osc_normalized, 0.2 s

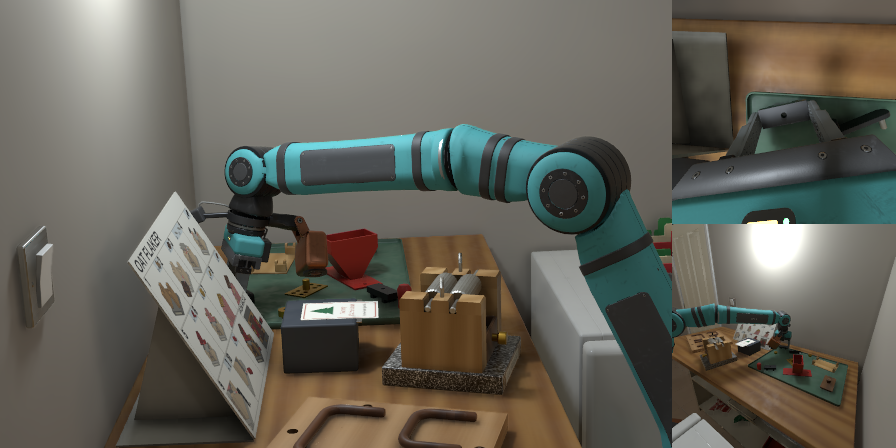R 830 -386 34, 25 8 -97, 30 -95 0, 64. Base. Camera 557 1390 616, 5 -97 -25, -100 -4 -5

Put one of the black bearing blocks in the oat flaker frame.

[-0.054, 0.042, 0.165, 0.004, 0.003, 0.042, 0.05, 0.000, 0.000, 0.000]
